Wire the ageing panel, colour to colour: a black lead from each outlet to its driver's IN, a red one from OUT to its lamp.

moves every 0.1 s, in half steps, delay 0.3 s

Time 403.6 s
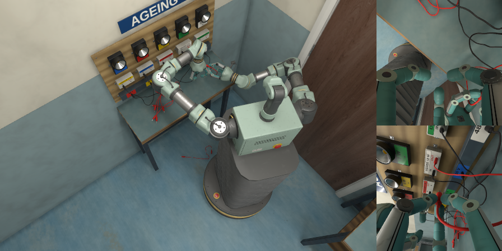C563 R522825520415499553485597478007t500488647i509506647m490506646e637801497 L498825492500600499473501596029t500522632i520489633m481489632e449764437

R516386589518536483500 L436522364496552499500
R512394590516534484500 L438524365498552499500
R500414586512528487500 L438530365496552499500
R489436582509520490500 L439534368497550497500
R475460572506512494500 L438538370497550497500
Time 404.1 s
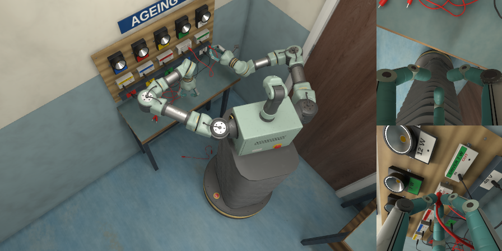C563 R525802540432501573495600494007t500488647i509506647m489506646e632780499 L484829463500600498511502599029t500522632i520489633m481489632e436769409

R469480564 L440540370499552497500
R470492549 L441540373498552499500
R477496535 L443538375498550499500
R488496519e473498498 L450532392498544499500
Re484498499 L464522415498534499500e532540397
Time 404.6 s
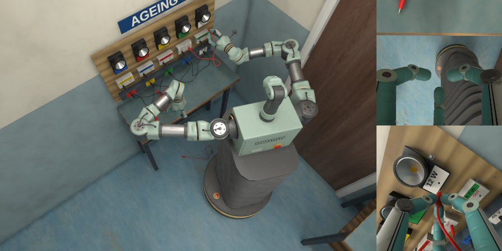C563 R521791557441500581500600500007t500488647i509506647m489506646e623774499 L470838435501600496547502588029t500522632i520489633m481489632e432781373

L479512447498522499500
L491506474
hold
L501498498
Rt500508496i493494496m506495497
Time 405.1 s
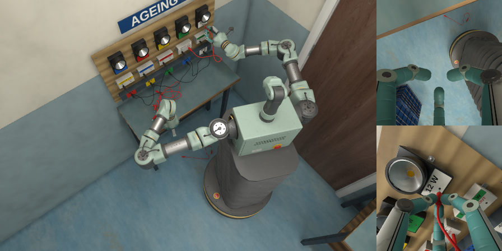C563 R519791560441500581500600500007t500488647i509506647m489506646e620773498 L461844416501600495569502573029t500522632i520489633m481489632e438790351

hold
hold
hold
L504496499
hold
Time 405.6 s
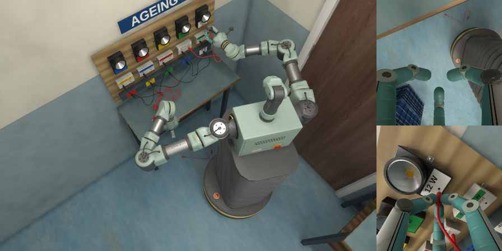C563 R518791560441500581500600500007t500488647i509506647m489506647e620773498 L461844415501600495569503572029t500522632i520489633m481489632e438790351

R505496497
hold
hold
hold
Rt500509495i491493494m508493495
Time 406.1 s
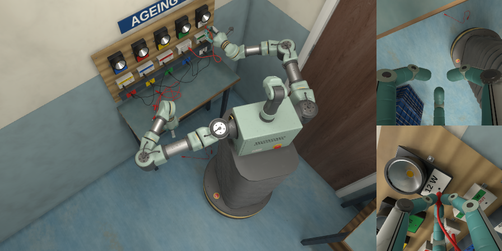C563 R519791560441500581500600500007t500488647i509506647m489506647e620773498 L461844415501600495569503572029t500522632i520489633m481489632e438789351

Rt500514493i485489490m514490491
Rt500516491i482487487m517488489
hold
hold
R501498504502494501500
R497500510502488501500
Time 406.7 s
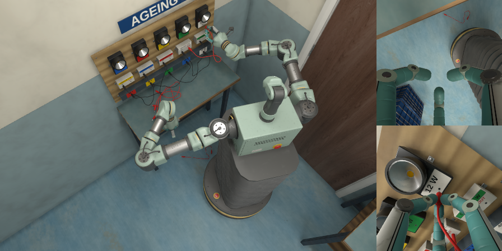C563 R519791560441500581500600500006t500488646i508506647m490505646e621773498 L461844415501600495569503572029t500522632i520489633m481489632e438790351

R495500515502488501500
R493498515
R494498513
R490498512
R487500515
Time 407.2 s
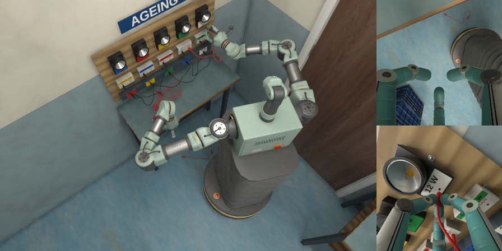C563 R518791562437500578500600500006t500488646i508506647m490505646e621774498 L461844415501600495569503572029t500522632i520489633m481489632e438790351

R485500520
R483500526t499517490i482487487m518488488
R483500526t499519489i479486485m520487486
R484500524t499521488i477484483m523485484
R488500517i475484480m526486481
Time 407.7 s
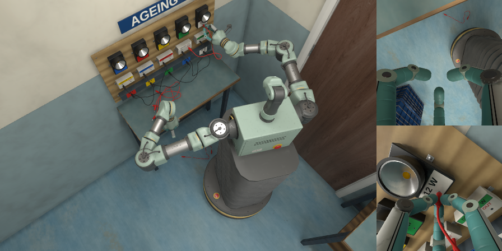C563 R515792565436499577500600501006t500489646i508506646m490505646e617775498 L461844415501600495569503572029t500522632i520489633m481489632e438789352

R499498504
R506498495
R506496494
hold
R504496495 L503496497
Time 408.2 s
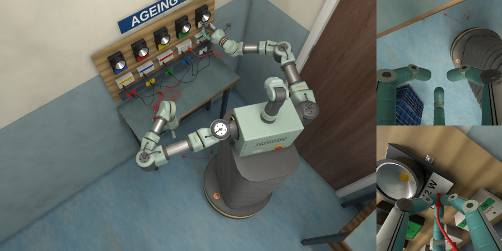C563 R515792566436499577500600501005t500489646i507506646m490505646e616775498 L461844415501600495569503572029t500522632i520489633m481489632e438789352

hold
hold
Rt500514492i483489488m518490488 L504510493498502499500
Rt500505498i494496497m506496497 L507526490496504499500
Rt500499500i501500500m499500500 L512556481490506497500
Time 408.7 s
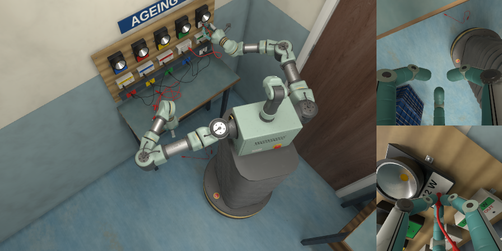C563 R515792566436499577500600501005t500489646i507506646m490505646e617775498 L461844415501600495569503572029t500522632i520489633m481489632e438789352

R504496495t500498500i501501500m498501500 L517584474487510496500
R507498492t500497499i502501499m498501499 L520612464481512494500
R511498487t500501499i499499499m501499499 L521630459479514493500e481482555
R524496472t500497500i504502499m497502500 L525640455477514493500e472478581
R535496456t500496500i506503500m496503500 L525644455479516493500e469488606
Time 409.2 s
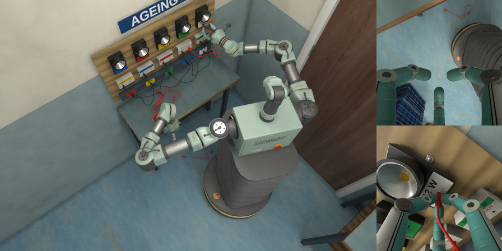C563 R515792566436500577500600501010t500486647i510507647m488506647e617775498 L462852413503599490571505570029t500522632i520489633m481489632e438789352

R551498436m496503501e558490503 L527644460482516492500e476510622
R561502421500498500500i504501501e568492503 L529644467483514493500e485540627
R572510410500494500500e584500501 L533644481489512494500e496568627
R579516403500488500500e594512496 L537646495495510496500e508584622
R586530399499484502500e603522493 L541646509501508498500
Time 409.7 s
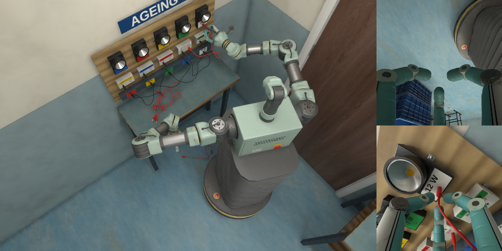C563 R519792560436500577500600501019t500482646i515509646m485508646e624774499 L467882404506596473579512560029t500522632i520489633m481489632e433786369

R591538397499478502500t500500501e609530486 L542644520504506499500
R595548398500476500500e613538479 L540644525506506500500
R595550398500474500500e620542473 L540644527509506499500
R595552398500474500500e618542464 L540644527509506499500e536572545
R594552395500474500500 L540644525508504500500e571614556
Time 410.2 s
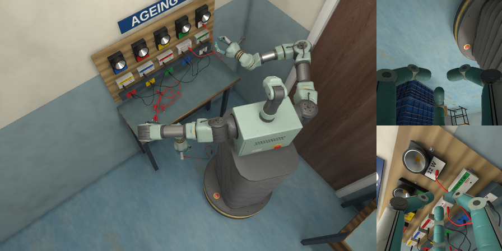C563 R536797539430500572500600500021t500481646i516509647m484509647e644776498 L474914403506595468584512553029t500522632i520489633m481489632e435804395

R594552395500474500500 L540646525506504500500
R593550397500474500500 L542646528506506502500
R586548406500474500500 L536632526506506500500
R576542417502478501500 L533614523508506500500
R558532436502482501500 L522586515
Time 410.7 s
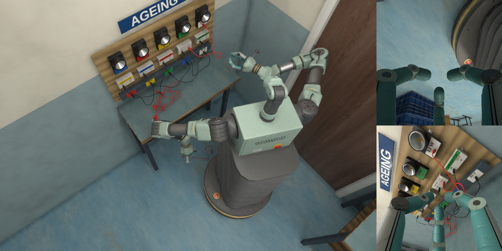C563 R557809515417500556500600500021t500481647i516509647m484509647e674786487 L484949409506596473586509550029t500522632i520489633m481489632e452833411

R538522458500488500500 L515558511
R518510476e520502483 L506530506
hold
hold
hold
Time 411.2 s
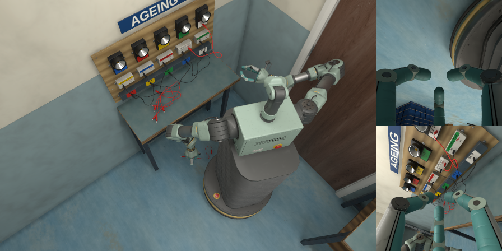C563 R571816500411500545500600500021t500481647i516509647m484509647e689792476 L489970413505597476587507548029t500522632i520489633m481489632e466848413

hold
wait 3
R498498499 L498498499
hold
hold
hold
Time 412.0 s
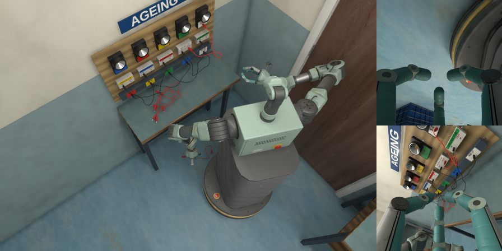C563 R571817500410500544500600500021t500481647i516509647m484509647e689791476 L489971414505597476587507548029t500522632i520489633m481489632e467848413

hold
R501502498 L501502498
R501510498e497510501 L501508498e501510503
R501518498e497520501 L501518498e501520503
R501528498e499530502 L501528498e499530504
R501536498e500540500 L500536500e499540502
